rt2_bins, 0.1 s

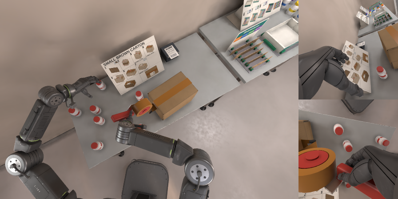R 534 86 332, 87 16 -46, -48 22 -85, 15, tips 18 24 105, 17 53 107, 5 50 105, -10 45 101, -23 49 91. L 622 274 410, 13 -23 -96, -91 36 -21, 74, tips 13 4 105, 17 -83 105, 3 -83 105, -11 -83 102, -23 -82 89. Base. Camera 396 -98 1061, 30 12 -95, 16 -98 -8

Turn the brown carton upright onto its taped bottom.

0 124 124 140 133 132 128 255 128 128 128 128 128 128 128 128 128 128 128 128 128 128 128 128 128 128 128 128 128 19 128 128 128 128 128 128 128 128 128 128 128 128 128 128 128 128 128 128
